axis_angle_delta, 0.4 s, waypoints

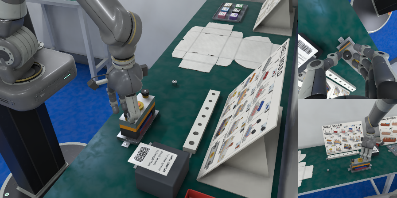R 483 10 118, -6 5 -100, -77 63 8, 34, tips 0 -30 176, 30 26 178, 0 27 179, -30 26 178. Camera 870 -525 670, -40 68 -61, 88 47 -5

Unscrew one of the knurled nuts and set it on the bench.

position: -0.1 0.0 0.0; rotation: 0.00 0.00 1.00 12.6; gripper: 3.3; thumb: 0.0 0.0 0.0; index: 0.0 0.0 0.0; middle: 0.0 0.0 0.0; ring: 0.0 0.0 0.0
